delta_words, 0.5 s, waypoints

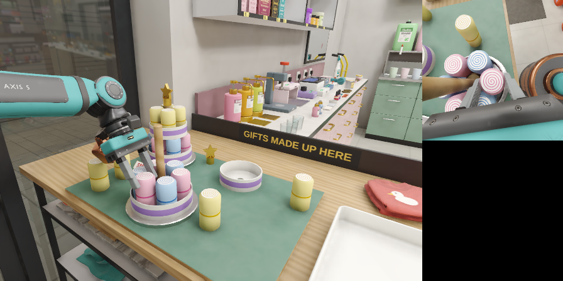R -165 328 568, 43 86 -26, -51 -1 -86, 50. Camera 446, 0 36 93, 100 -1 0

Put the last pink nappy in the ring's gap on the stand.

R down 9 tipaway 0 open 15
